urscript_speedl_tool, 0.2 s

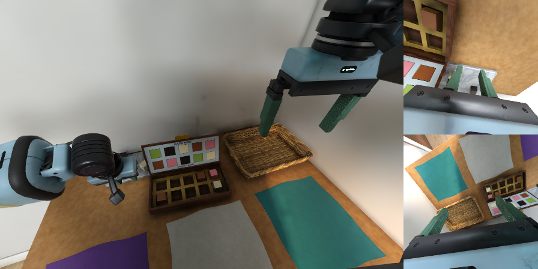R 170 168 202, 0 100 0, -100 0 -10, 110. L -250 443 256, -9 96 28, -96 -1 -29, 38. Base. Head -6 43. Camera 526, 0 68 73, 100 0 0

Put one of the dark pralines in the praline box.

speedl(in_tool([0.000, 0.000, 0.000, 0.00, 0.00, 0.00]), a=5) # right
rq_move(0) # right
speedl(in_tool([-0.176, 0.060, 0.060, -0.01, -0.08, -0.03]), a=5) # left
rq_move(166) # left
set_base([0.000, 0.000, 0.00])
set_head([0.00, 0.00])
